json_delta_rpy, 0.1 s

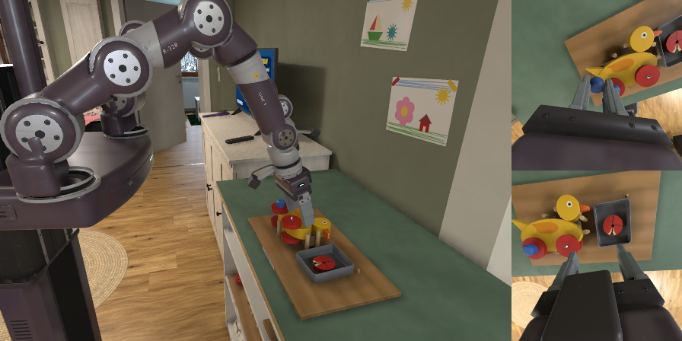R 535 -27 160, 29 10 -95, 31 -95 0, 72. L 554 176 176, 22 0 -98, -35 -93 -8, 26. Base. Camera 375 -718 545, 6 93 -36, 100 -7 0

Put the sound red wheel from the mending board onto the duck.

{"right": {"position": {"x": 1.3, "y": -22.3, "z": 0.3}, "rotation": {"roll": 0.0, "pitch": 0.2, "yaw": -2.6}}, "left": {"position": {"x": -3.8, "y": -22.9, "z": -3.5}, "rotation": {"roll": 0.2, "pitch": 2.5, "yaw": -2.0}, "grip": 0.00}}
